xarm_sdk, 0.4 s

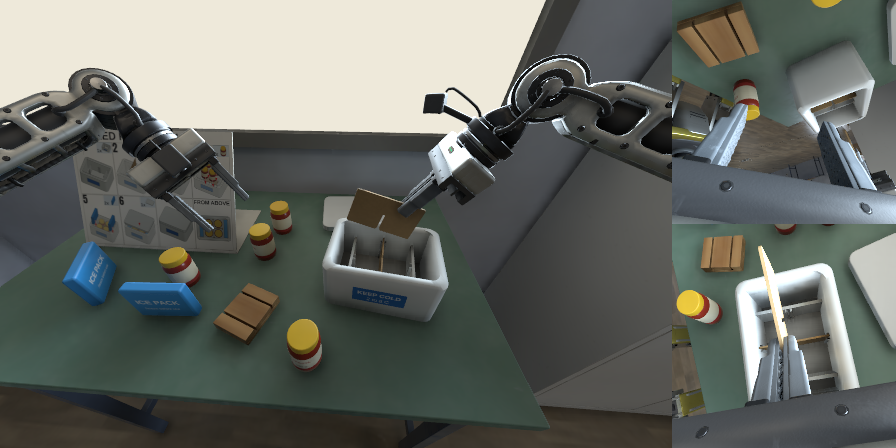R 443 -89 218, 5 56 -83, 99 -11 -1, 2. L 423 223 210, -14 -63 -77, 71 -60 36, 68. Base. Camera 125 7 439, 77 6 -64, 8 -100 0
right.set_servo_cartesian([443.2, -88.5, 218.1, -179.1, -34.2, 83.0])
right.set_gripper_position(15)
left.set_servo_cartesian([423.1, 223.4, 210.2, 154.6, 31.8, 35.6])
left.set_gripper_position(526)
base.move(0.0, 0.0, 0.0)

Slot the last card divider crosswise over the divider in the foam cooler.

right.set_servo_cartesian([443.8, -93.8, 195.9, -180.0, -21.0, 82.3])
right.set_gripper_position(0)
left.set_servo_cartesian([419.6, 269.2, 189.1, 159.8, 16.9, 30.1])
base.move(-0.2, 0.0, 0.0)
